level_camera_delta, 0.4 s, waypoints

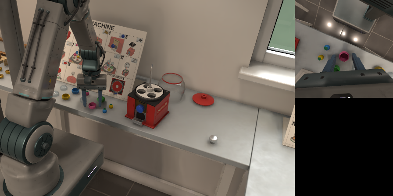R -171 694 971, 1 100 -8, -99 0 -10, 48. Base. Camera 718, 4 56 83, 100 -7 0

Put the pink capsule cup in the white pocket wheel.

R501493500500499500477 B500500500
